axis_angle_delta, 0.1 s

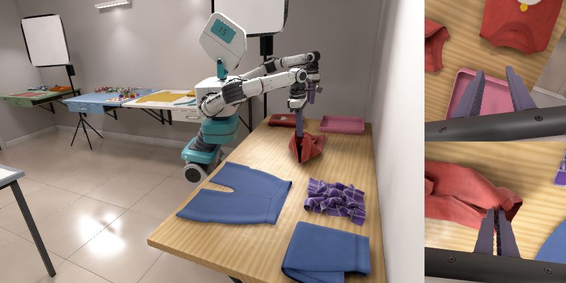R 479 -287 922, 9 0 -100, -23 -97 -2, 6. L 558 208 944, 0 0 -100, -27 96 -1, 38. Base. Camera 415 -1455 1369, -27 89 -38, 96 26 -8

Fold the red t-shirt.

right position: -0.5 -1.5 -1.9; rotation: -0.74 -0.47 -0.47 0.1; gripper: 0.7
left position: 0.0 0.0 0.0
base: 0.0 0.0 0.0
